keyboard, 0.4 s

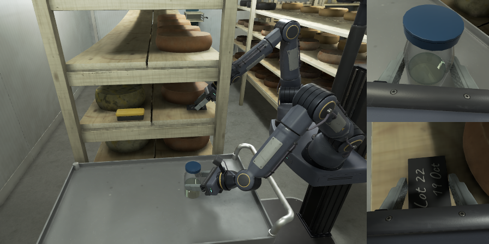R 70 524 1107, -71 70 -5, -1 6 100, 65. L 37 651 697, -79 43 45, 49 0 87, 68. Camera 1569, 0 49 87, 100 0 0

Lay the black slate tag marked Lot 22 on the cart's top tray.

R> d87 r7 w1 x10 L> x10
